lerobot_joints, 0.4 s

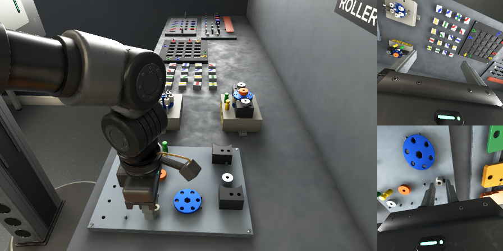R joints 101 45 -125 102 -62 2 -30, 501 -362 24, 0 0 -100, -8 -100 0, 26. L joints 132 15 -131 77 -74 46 143, 590 229 332, 0 0 -100, 0 100 0, 110. Torso joints 760. Base. Camera 573 -645 449, 2 79 -62, 100 -3 -2
{"right_j1.pos": 100.8, "right_j2.pos": 45.0, "right_j3.pos": -124.5, "right_j4.pos": 102.2, "right_j5.pos": -62.2, "right_j6.pos": 2.0, "right_j7.pos": -30.2, "right_grip.pos": 23, "left_j1.pos": 132.3, "left_j2.pos": 14.9, "left_j3.pos": -130.6, "left_j4.pos": 76.6, "left_j5.pos": -74.3, "left_j6.pos": 45.6, "left_j7.pos": 143.1, "left_grip.pos": 100, "t1.pos": 759.8, "forward.pos": 0.0, "left.pos": 0.0, "turn_left.pos": 0.0}

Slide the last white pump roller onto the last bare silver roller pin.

{"right_j1.pos": 100.8, "right_j2.pos": 44.9, "right_j3.pos": -124.5, "right_j4.pos": 102.3, "right_j5.pos": -62.3, "right_j6.pos": 2.1, "right_j7.pos": -30.1, "right_grip.pos": 0, "left_j1.pos": 132.3, "left_j2.pos": 14.9, "left_j3.pos": -130.6, "left_j4.pos": 76.6, "left_j5.pos": -74.3, "left_j6.pos": 45.6, "left_j7.pos": 143.1, "left_grip.pos": 100, "t1.pos": 759.8, "forward.pos": 0.1, "left.pos": 0.0, "turn_left.pos": 0.0}
